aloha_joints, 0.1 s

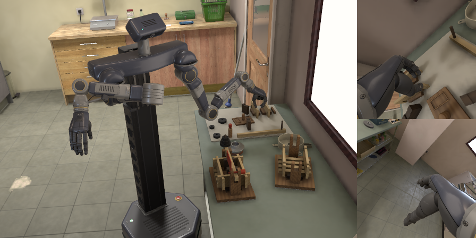R joints -11 106 65 121 -80 -96 -78, 322 -439 1151, 0 0 -100, 85 -53 0, 96, tips 15 -12 123, 21 106 124, 4 106 125, -13 107 122, -28 104 102. L joints 84 29 8 87 11 -81 -32, 139 701 896, -8 5 -100, -49 -87 0, 20, tips 15 -29 125, 24 -64 126, 6 -64 125, -10 -40 66, -22 -39 59. Torso joints 609. Base. Camera 1590 -725 1908, -76 44 -48, 53 85 -7
[1.459, 0.505, 0.141, 1.513, 0.191, -1.410, -0.553, 0.21, 0.015, -0.029, 0.125, 0.024, -0.064, 0.126, 0.006, -0.064, 0.125, -0.010, -0.040, 0.066, -0.022, -0.039, 0.059, -0.193, 1.849, 1.132, 2.111, -1.392, -1.682, -1.364, 1.00, 0.015, -0.012, 0.123, 0.021, 0.106, 0.124, 0.004, 0.106, 0.125, -0.013, 0.107, 0.122, -0.028, 0.104, 0.102, 0.609, 0.000, 0.000, 0.000]

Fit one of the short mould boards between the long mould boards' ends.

[1.549, 0.560, 0.139, 1.423, 0.202, -1.382, -0.620, 0.21, 0.015, -0.028, 0.125, 0.024, -0.064, 0.126, 0.006, -0.065, 0.125, -0.010, -0.040, 0.066, -0.022, -0.039, 0.059, -0.194, 1.849, 1.131, 2.110, -1.393, -1.682, -1.363, 1.00, 0.015, -0.012, 0.123, 0.021, 0.106, 0.124, 0.004, 0.106, 0.125, -0.013, 0.107, 0.122, -0.028, 0.104, 0.102, 0.609, 0.000, 0.000, 0.000]
